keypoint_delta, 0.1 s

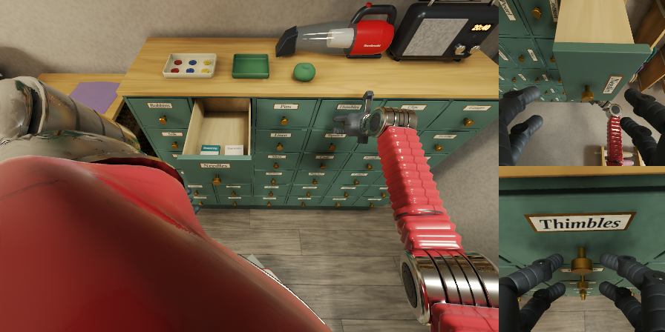R 326 514 518, 1 72 70, 100 0 -1, 39, tips 18 -27 147, 18 27 147, -18 27 147, -18 -27 147. L -167 520 253, 73 0 69, 0 -100 0, 92, tips 18 54 147, 18 -54 147, -18 -53 147, -18 53 147. Camera 552, 0 82 57, 100 0 0

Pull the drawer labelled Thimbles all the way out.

R500502502518499500481499501t500511500i500489500m500489500r500511500 L500500500500495500500504500t500500500i500500500m500500500r500500500
